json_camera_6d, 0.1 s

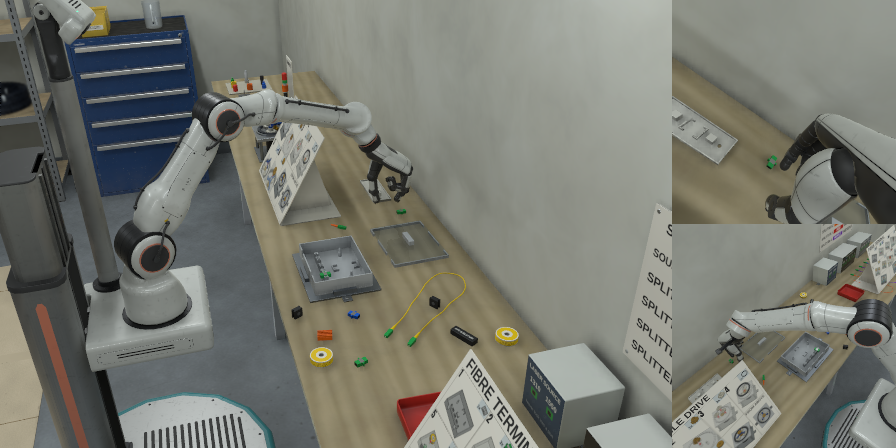R 155 -82 1962, -7 87 50, 97 -6 25, 25, tips 21 34 177, 22 99 178, 9 62 105, -14 57 94, -30 55 84. Base. Camera 952, -4 -87 -48
{"arm": {"position": [0.155, -0.082, 1.962], "rotation": [-0.249, -0.497, 0.831, 0.966, -0.065, 0.251], "gripper": 0.025, "thumb": [0.021, 0.034, 0.177], "index": [0.022, 0.099, 0.178], "middle": [0.009, 0.062, 0.105], "ring": [-0.014, 0.057, 0.094], "little": [-0.030, 0.055, 0.084]}, "base": [0.000, 0.000, 0.000]}

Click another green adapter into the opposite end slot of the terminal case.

{"arm": {"position": [0.161, -0.082, 1.975], "rotation": [-0.259, -0.500, 0.827, 0.965, -0.095, 0.245], "gripper": 0.025, "thumb": [0.021, 0.034, 0.176], "index": [0.021, 0.098, 0.178], "middle": [0.009, 0.062, 0.105], "ring": [-0.014, 0.058, 0.093], "little": [-0.030, 0.056, 0.084]}, "base": [0.000, 0.000, 0.000]}
